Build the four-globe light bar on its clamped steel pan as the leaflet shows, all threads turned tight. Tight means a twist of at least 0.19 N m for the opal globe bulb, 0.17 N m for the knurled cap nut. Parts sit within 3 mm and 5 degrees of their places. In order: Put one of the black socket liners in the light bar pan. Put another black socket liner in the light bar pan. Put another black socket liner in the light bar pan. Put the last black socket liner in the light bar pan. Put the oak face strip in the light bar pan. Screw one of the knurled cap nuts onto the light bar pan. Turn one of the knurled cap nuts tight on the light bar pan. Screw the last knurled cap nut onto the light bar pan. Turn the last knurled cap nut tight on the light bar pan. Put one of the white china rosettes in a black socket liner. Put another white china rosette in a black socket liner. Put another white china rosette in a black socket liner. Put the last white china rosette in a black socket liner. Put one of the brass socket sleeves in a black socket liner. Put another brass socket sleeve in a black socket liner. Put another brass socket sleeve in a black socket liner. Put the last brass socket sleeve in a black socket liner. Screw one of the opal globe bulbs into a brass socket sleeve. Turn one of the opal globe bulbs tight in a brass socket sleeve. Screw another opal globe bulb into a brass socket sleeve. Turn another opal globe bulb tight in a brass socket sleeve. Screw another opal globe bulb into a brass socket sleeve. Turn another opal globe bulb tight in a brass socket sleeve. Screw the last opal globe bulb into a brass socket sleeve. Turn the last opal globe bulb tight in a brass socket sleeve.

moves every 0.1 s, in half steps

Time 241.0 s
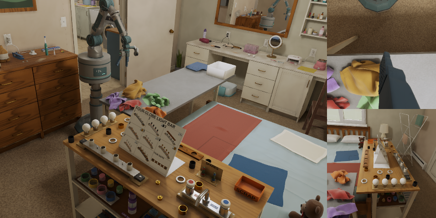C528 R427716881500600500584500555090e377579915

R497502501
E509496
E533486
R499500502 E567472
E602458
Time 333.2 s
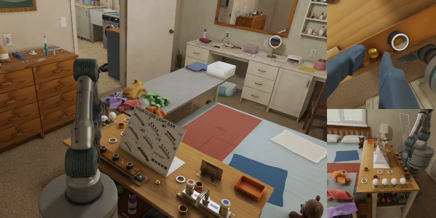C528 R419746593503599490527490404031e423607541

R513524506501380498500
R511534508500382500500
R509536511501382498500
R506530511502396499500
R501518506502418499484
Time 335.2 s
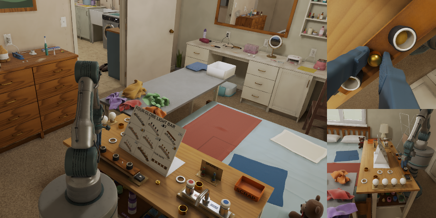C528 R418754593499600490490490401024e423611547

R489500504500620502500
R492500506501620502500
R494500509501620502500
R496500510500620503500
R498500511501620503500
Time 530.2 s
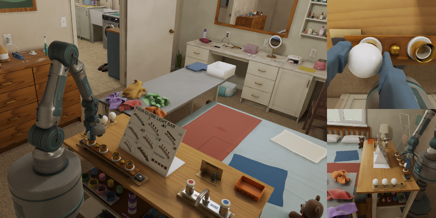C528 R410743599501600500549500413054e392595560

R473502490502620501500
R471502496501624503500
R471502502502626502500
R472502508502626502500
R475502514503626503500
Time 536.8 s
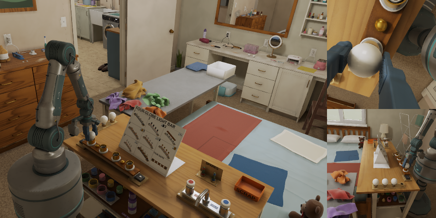C528 R403744599501600500442500419053e389595560

R482504520501614502500
R487502523501614501500
R491502525503614502500
R497502526504616501500
R502502527502614500500
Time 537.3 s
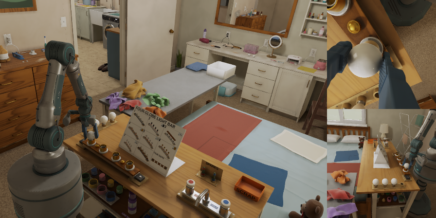C528 R400744605500600499400500506053e388596564

R509502526502614500500
R512502524502614501500
R519502520504614500500
R522502516503614500500
R525502511503614500500
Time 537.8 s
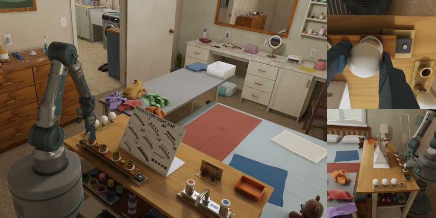C528 R403744611500600499451501587053e389597567

R527502506503614499500
R527502500503614499500
R527502495502614498500
R525502490502614498500
R525502484501614498500
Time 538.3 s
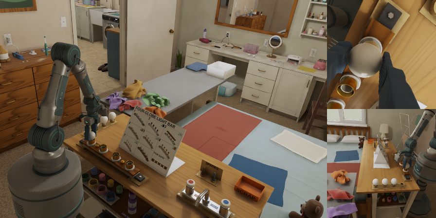C528 R410744611499600500548501588053e393598567

R521502480501614497500
R516502479500610497500
R512502479500594497500
R506502480498574499500
R502504488500546500500
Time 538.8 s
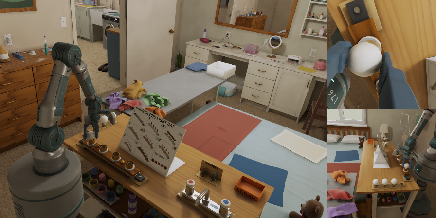C528 R413744606500600500597500523054e394597564

hold
hold
hold
R500504500500504498512
hold
hold
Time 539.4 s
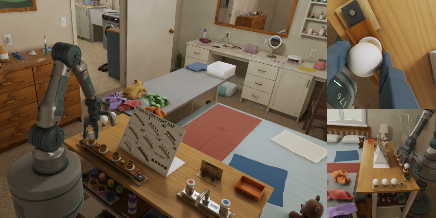C528 R414744606500600500599500515065e395597564

hold
R500488498
R504464499
R506440499500500500500
R503428496
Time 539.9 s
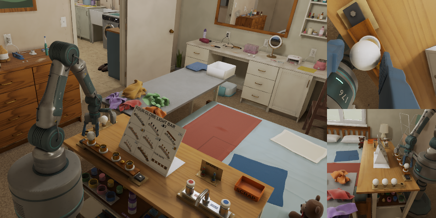C528 R414738606500600500599500514066e392594559

R497434504500494500509
R494452517500482500500
R488474537498462500500
R483492554498444500500
R477504568500428500500
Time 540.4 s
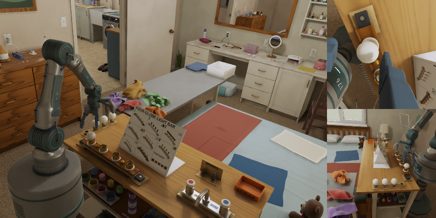C528 R412727613500600500593500537075e389592554

R472510577500418500500
R468512581500412500500
R468514584502410501500
R470514582501410501500
R470514580501410502500
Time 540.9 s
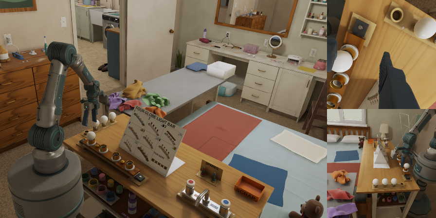C528 R405730634500600499542501591075e388599569

R470514580503408501500
R470516579502408501500
R472516577502410500500
R472516579502410500500
R473514576502414500500
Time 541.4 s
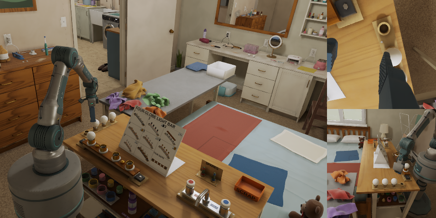C528 R398734654500600499464501593075e386607583

R475514570502420501500
R479516557502434501500
R485520539502452501500
R492518523501472501500
hold
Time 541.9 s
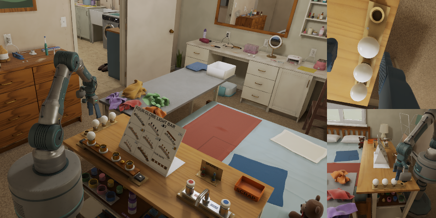C528 R394738667500600499423500564075e384616593

hold
R500500497502500499500
hold
hold
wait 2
R502500496
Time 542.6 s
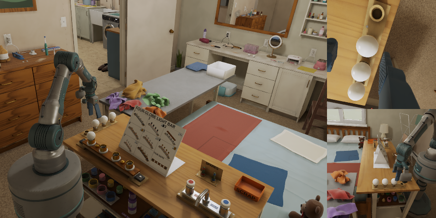C528 R393738668500600500422500562075e384616593

hold
R502498496
hold
hold
hold
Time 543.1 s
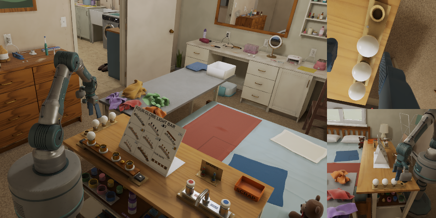C528 R394738668500600500422500562075e384616593

R502518496
R502534496
R503546495
R503544498
R505542496
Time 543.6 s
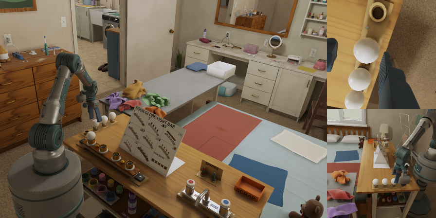C528 R394747668500600500422500562075e385619596

R503542498
R502538496
R500534497
R502526496
R502518496
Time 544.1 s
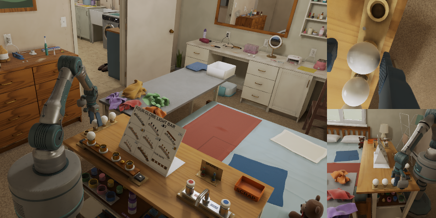C528 R395755667500600500422500562075e385624600

R503510495
R503506495
hold
hold
R500502497500500500476
hold
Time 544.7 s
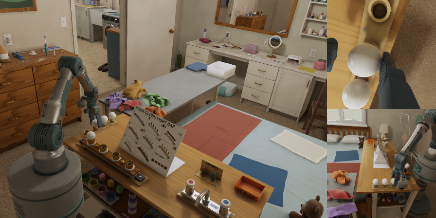C528 R395756667500600500422500562075e386624600

hold
hold
hold
hold
R500474497500500500495
R502450496
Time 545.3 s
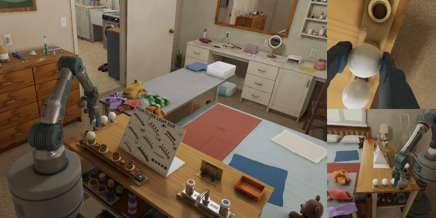C528 R395756667500600500422500562053e386624600

R504440489500492500500
R511452479500482500500
R521462459500464500500
R531470439500444500500
R539474421500428500500
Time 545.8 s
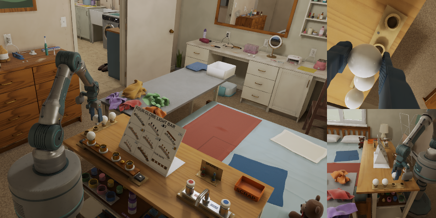C528 R399743660500600501409500542053e387614590

R544476412498420501500
R547476406498416499500
R547476408498414498500
R546474406498414498500
R547474408498414498500
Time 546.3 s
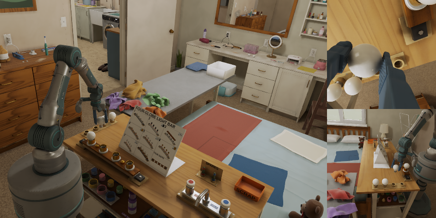C528 R410737637500600501404500470053e391603575

R548474408499414497500
R546476407498414499500
R545478407498414499500
R543480405499412499500
R540482405499412498500
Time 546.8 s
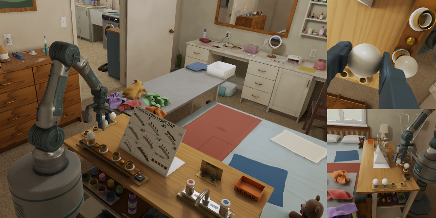C528 R421730614499600501451501413053e394594558

R538482403499414498500
R535484404497414497500
R531484404497414496500
R529486410498420498500
R526490418498428498500
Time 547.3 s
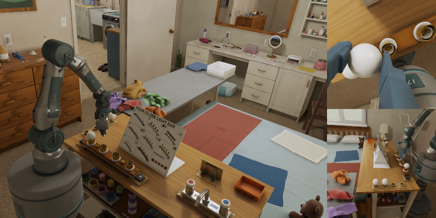C528 R429726593500600501517501401053e392589542

R519500439499444498500
R512508457498462499500
R508508479498480499500
hold
R499502497
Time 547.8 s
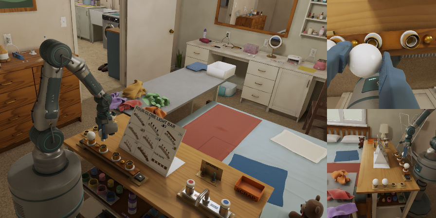C528 R433726581500600500551500414053e392588538

hold
hold
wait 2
R497502501
hold
hold
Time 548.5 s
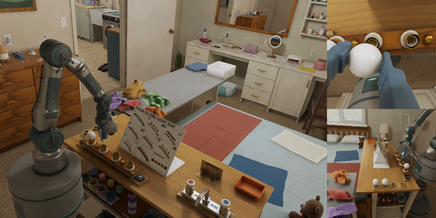C528 R433727582500600500551500414053e392588538

hold
R498522499
R498540499
R500554500
R500548500
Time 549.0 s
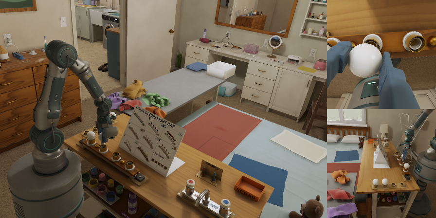C528 R433734582500600500551500414053e396590543

R498538499
R497524498
R498516496
R499512497
R500512500
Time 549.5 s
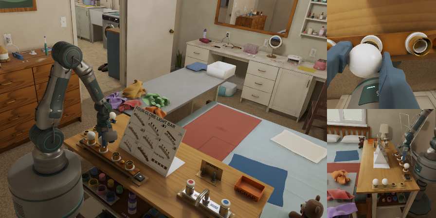C528 R433739582500600500551500414053e400592548

R500512500
R498512499
R498512499
R498512499
R498510499
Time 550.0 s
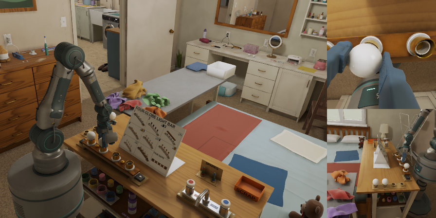C528 R433742582500600500551500414053e402594550

hold
hold
R493506496500530500500
R485506493500564500500
R477506493500598500500
R473506497501614503500
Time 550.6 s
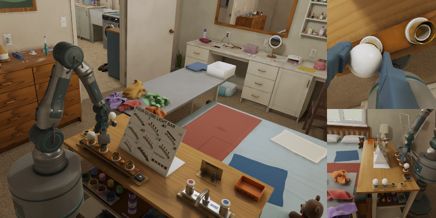C528 R430742581501600500516500401053e401593549

R471506503502624502500
R470506510502626502500
R475506515502626501500
R479506520501624502500
R484506524501624502500
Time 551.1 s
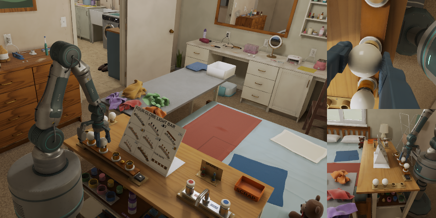C528 R424742583500600499420500440053e398593551

R488506529502626501500
R495506531504626502500
R502506531504626501500
R508506528504624500500
R514506525502624500500
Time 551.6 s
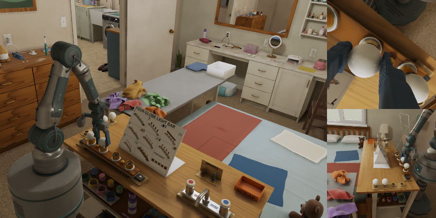C528 R423742590500600499410500543053e398594554

R519506522503624501500
R524506517503626500500
R527506512503626500500
R530506507503624499500
R529506499502624499500
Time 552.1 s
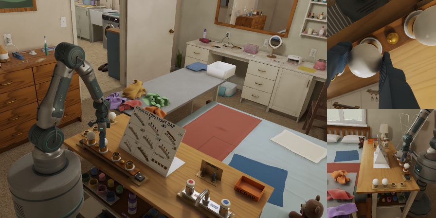C528 R428742594499600499486501599053e401596557

R530506493502626498500
R528506487502626498500
R524506481501624497500
R520506476500624497500
R514506472500626497500
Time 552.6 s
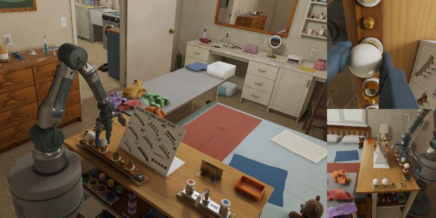C528 R434743591499600500581501559053e404596555

R508506470498626499500
R503506470498622499500
R496506474498608500500
R495506478500588500500
R496506487500552500500
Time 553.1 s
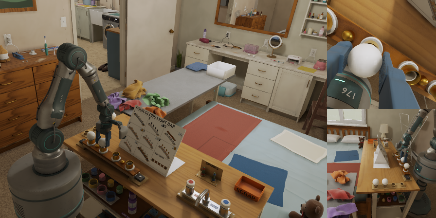C528 R435743585500600501590501456053e404595552

hold
hold
hold
R499504498498502501512
hold
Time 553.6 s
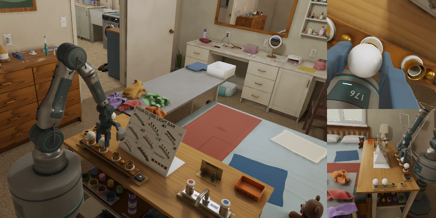C528 R435743584500600500585501448054e404595552

hold
R499504498
hold
hold
R501502502499480498500
R509502506501448497500
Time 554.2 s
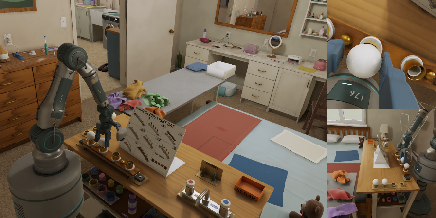C528 R435743584500600500587500452065e405595552

R510500515502416499500
R507500523500394500500
R499500529500380500500
R491502532500376500500
R483502527500376500500
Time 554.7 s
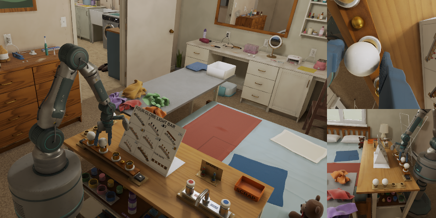C528 R436743590500600500592500539065e405596555

R478502525501376498500
R472500519503376500500
R469500514501376501500
R468502504500376500500
R466502500500376500500
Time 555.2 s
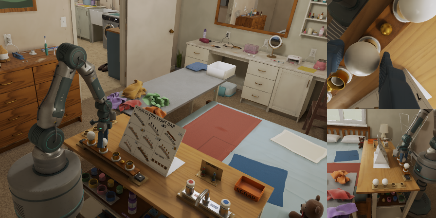C528 R431743595500600500518500598065e402596558

R467502490500376500500
R470500486500376500500
R474502479500376500500
R479502474500376500500
R483502469499376501500
